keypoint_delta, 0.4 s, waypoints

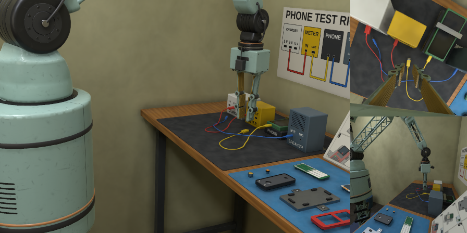R 275 446 1501, 0 100 0, 67 0 -74, 30. Base. Camera 523, 1 30 95, 100 -3 0

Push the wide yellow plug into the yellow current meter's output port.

R500553501498501500498501499 B500500500
